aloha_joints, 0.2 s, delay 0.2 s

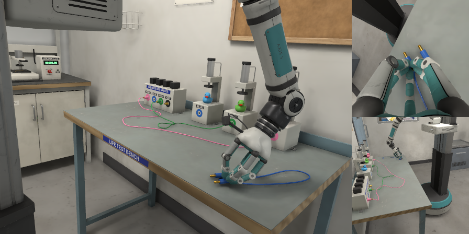R joints 36 82 70 0 62 1, 417 -256 25, -45 33 -83, 66 -50 -56, 10, tips 0 -12 145, 10 -3 145, 10 10 146, -9 10 146, -11 -4 145. Torso joints 895. Base. Camera -188 -505 358, 78 57 -27, 60 -80 7
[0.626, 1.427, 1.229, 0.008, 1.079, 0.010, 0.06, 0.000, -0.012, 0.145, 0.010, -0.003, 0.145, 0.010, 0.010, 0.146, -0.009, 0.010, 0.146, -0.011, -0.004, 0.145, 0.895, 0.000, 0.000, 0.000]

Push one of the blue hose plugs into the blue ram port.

[0.626, 1.357, 1.292, 0.007, 1.086, 0.010, 0.00, 0.000, -0.010, 0.144, 0.006, -0.002, 0.143, 0.006, 0.007, 0.144, -0.005, 0.006, 0.144, -0.008, -0.003, 0.143, 0.895, 0.000, 0.000, 0.000]
